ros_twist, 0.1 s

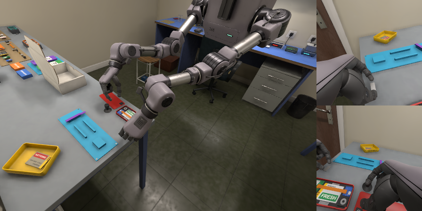R 739 -65 61, -2 41 -91, 100 7 1, 20, tips 15 22 125, 23 70 126, 5 43 74, -11 40 66, -27 38 60. L 778 140 29, 9 -41 -91, -93 -36 7, 11, tips 15 -28 124, 22 -65 126, 5 -43 74, -11 -40 66, -27 -37 60. Base. Camera 932 494 521, -49 -56 -67, -80 60 8

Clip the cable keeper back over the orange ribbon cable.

right_twist: {linear: {x: -0.007, y: -0.169, z: -0.043}, angular: {x: -0.07, y: 0.12, z: 0.02}}
right_gripper: {position: 0.020}
right_thumb: {thumb_x: 0.000, thumb_y: 0.000, thumb_z: 0.000}
right_index: {index_x: 0.000, index_y: 0.000, index_z: 0.000}
right_middle: {middle_x: 0.000, middle_y: 0.000, middle_z: 0.000}
right_ring: {ring_x: 0.000, ring_y: 0.000, ring_z: 0.000}
right_little: {little_x: 0.000, little_y: 0.000, little_z: 0.000}
left_twist: {linear: {x: 0.000, y: 0.000, z: 0.000}, angular: {x: 0.00, y: 0.00, z: 0.00}}
left_gripper: {position: 0.011}
left_thumb: {thumb_x: 0.000, thumb_y: 0.000, thumb_z: 0.000}
left_index: {index_x: 0.000, index_y: 0.000, index_z: 0.000}
left_middle: {middle_x: 0.000, middle_y: 0.000, middle_z: 0.000}
left_ring: {ring_x: 0.000, ring_y: 0.000, ring_z: 0.000}
left_little: {little_x: 0.000, little_y: 0.000, little_z: 0.000}
cmd_vel: {linear: {x: 0.000, y: 0.000}, angular: {z: 0.00}}
